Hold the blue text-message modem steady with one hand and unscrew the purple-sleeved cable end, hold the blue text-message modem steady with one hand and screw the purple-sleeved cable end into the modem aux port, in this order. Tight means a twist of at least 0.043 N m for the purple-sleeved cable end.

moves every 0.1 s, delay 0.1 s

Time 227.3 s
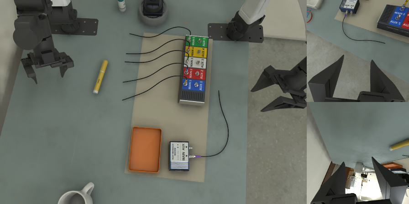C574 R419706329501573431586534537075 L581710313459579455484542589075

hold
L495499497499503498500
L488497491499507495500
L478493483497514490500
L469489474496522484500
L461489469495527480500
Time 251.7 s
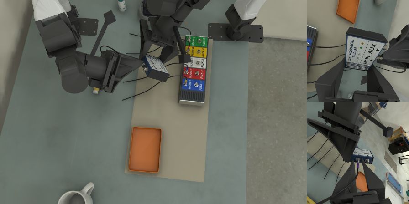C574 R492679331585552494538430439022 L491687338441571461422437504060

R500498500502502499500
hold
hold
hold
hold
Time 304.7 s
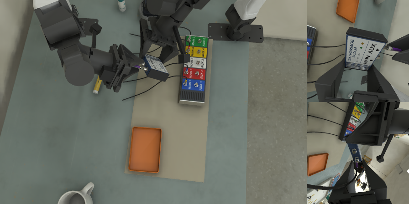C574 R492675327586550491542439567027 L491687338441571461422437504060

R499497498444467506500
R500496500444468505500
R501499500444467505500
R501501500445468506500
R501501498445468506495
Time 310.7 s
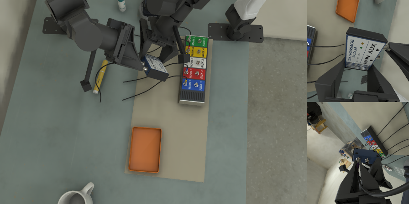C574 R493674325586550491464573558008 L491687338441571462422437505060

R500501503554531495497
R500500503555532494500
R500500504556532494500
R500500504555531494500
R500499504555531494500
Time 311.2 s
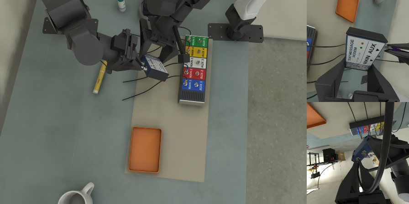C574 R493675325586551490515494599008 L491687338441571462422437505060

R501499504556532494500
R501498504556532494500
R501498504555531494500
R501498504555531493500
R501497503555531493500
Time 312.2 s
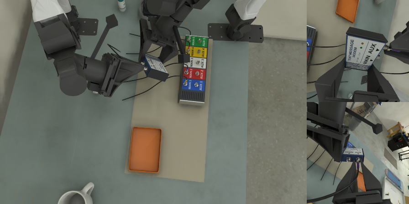C574 R493675326585551491534432435015 L491687338441571461422437505060

R500497501484491500500
R499497502460477503500
R498496499447469504500
R498498499445467505500
R498500500445467506500
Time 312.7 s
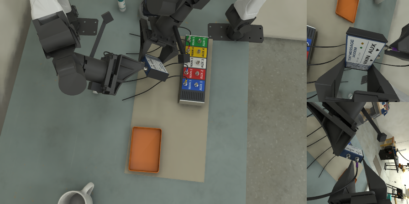C574 R492674326586550490548414485027 L491687338441571461422437505060

R499500500445467506500
R500500499445467506500
R500500499444468506500
R500499499444468506500
R500497500444468505500
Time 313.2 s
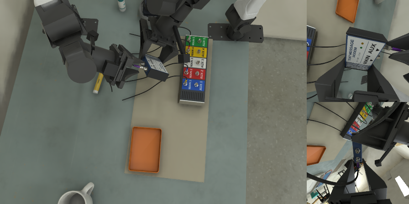C574 R492675326586551491535454582027 L491687338441571461422437505060

R500498499444467505500
R500499500444467506500
R501499499444467506500
R502499499444468505495
R501498498444468505500
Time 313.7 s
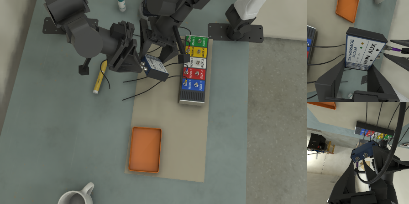C574 R493674326586551492482545587027 L491687338441571461422437505060

R501497499448470505484
R501497499467481503500
R501499500492495500500
R501500501520511498500
R501500502540524495497
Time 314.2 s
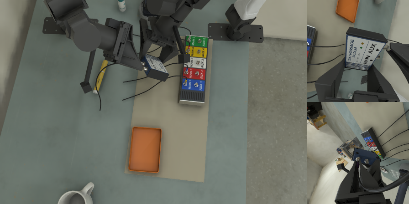C574 R493674325586551491458579544008 L491687338441571462422437504060

R500501501551531495500
R500501502554532494500
R501500504555531494500
R501500504555531494500
R502500504555531494500
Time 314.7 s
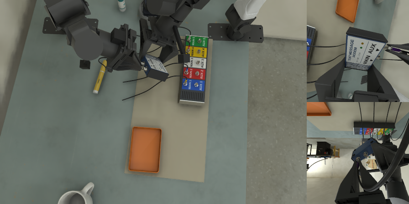C574 R492675325586551490504513599008 L491687338441571462422437505060

R502499504555531494500
R502498504556531493500
R502498504556531493500
R502497504555531493500
R502497503555531493500
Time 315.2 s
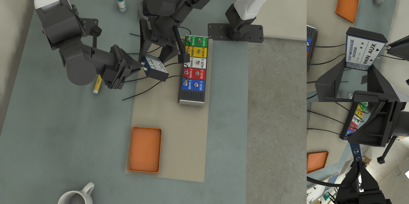C574 R492675326585551490548431554008 L491687338441571461422437505060

R502497503555532493500
R503497502555531493500
R503497501554531493500
R502497500550529494507
R501498500534521495500
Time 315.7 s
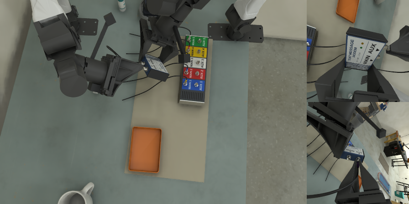C574 R493675326585551491537428441015 L491687338441571461422437504060

R501498500513508497512
R500498501484491501500
R500497502460477503500
R498497499447469505500
R498499499445467506500
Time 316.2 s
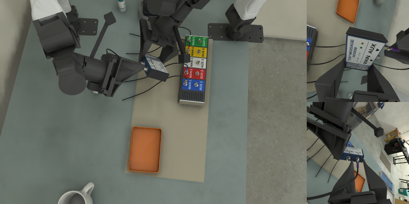C574 R493674327586550491546415474027 L491687338441571461422437504060

R499500500445467506500
R499501500445467506500
R499501499445467506500
R499499499445468506500
R500498499444468505500
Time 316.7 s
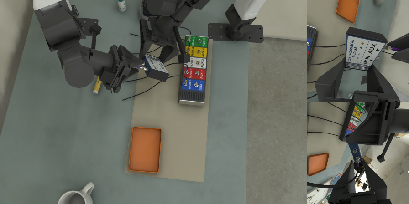C574 R492675326586551492543439567027 L491687338441571461422437504060

R500496499444467505500
R500498500443467505500
R501499500444467506500
R501500500444468506500
R502499498444467505495
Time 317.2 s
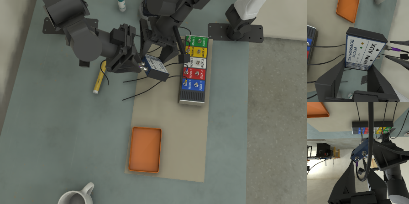C574 R493674326586551492493528596027 L491687338441571461422437504060

R501499498444467505500
R501498498447469505500
R501498500465480503500
hold
hold
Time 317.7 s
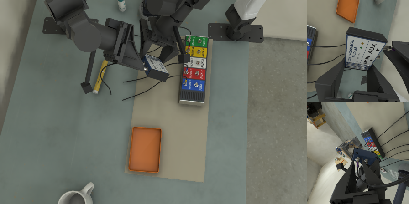C574 R493674325586551492455581538022 L491687338441571461422437504060

hold
hold
hold
hold
hold
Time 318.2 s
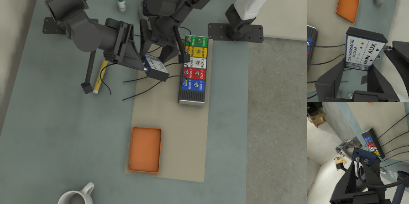C574 R493674325586551492455581537022 L491687338441571461422437504060

hold
hold
hold
hold
hold
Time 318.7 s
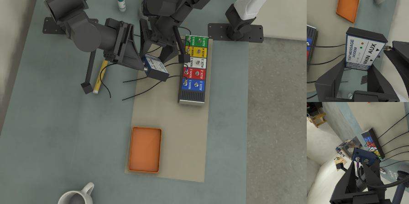C574 R493674325586551492455581537022 L491687338441571461422437504060

hold
hold
hold
hold
R500499500501501500485
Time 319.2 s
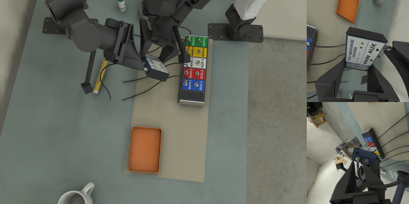C574 R493674325586551492455581537022 L491687338441571461422437504060

R500499500506504499500
R500499500523514497500
R500500500541525496497
R500501501552531495500
R500501502554532495500
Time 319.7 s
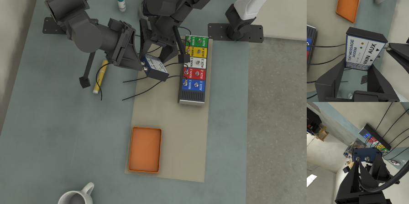C574 R493674325586551491472561574008 L491687338441571462422437504060

R501500503554531494500
R501500504554531494500
R501499504555531494500
R501499505556531494500
R501498505555531493500
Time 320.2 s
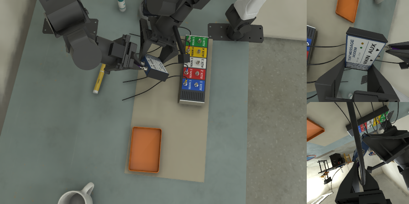C574 R492675325585551490525476594008 L491687338441571462422437505060

R502497505556531493500
R502497504556531493500
R502497504556531493500
R502497504555531493500
R502496503555531493500
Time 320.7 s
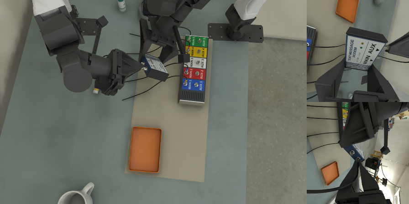C574 R492675326585552490553416513008 L491687338441571461422438505060

R502497502554531493500
R502497501550530493508
R502497500534520495500
R501498500514508497515
R500498501484490501500
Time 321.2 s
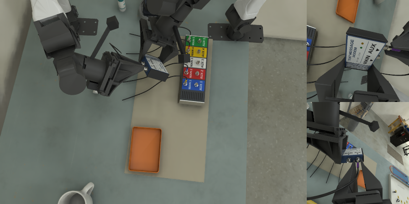C574 R493675326586551491531435431026 L491687338441571461422437505060

R499499502461476504500
R498498500447469505500
R499499500445468505500
R499500500445467505500
R499500499445467506500
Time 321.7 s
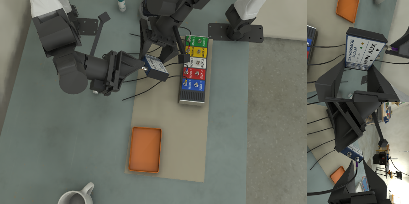C574 R492674327586550491551414507027 L491687338441571461422437505060

R499500499445468506500
R500500499445468506500
R500499499444468506500
R500496499444467505500
R500496500444467505500
